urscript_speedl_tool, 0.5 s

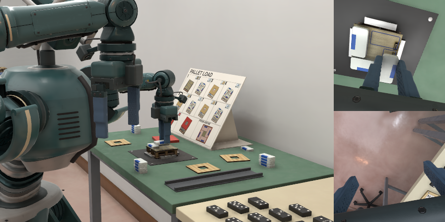R -90 184 858, 0 100 0, 39 0 92, 110. L -8 389 1585, 0 100 0, 45 0 -89, 25. Base. Camera 456, 0 18 98, 100 0 0

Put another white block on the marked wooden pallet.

speedl(in_tool([0.000, 0.000, 0.000, 0.00, 0.00, 0.00]), a=5) # right
rq_move(0) # right
speedl(in_tool([-0.005, -0.002, 0.042, 0.00, 0.00, -0.02]), a=5) # left
rq_move(219) # left
set_base([0.000, 0.000, 0.000])
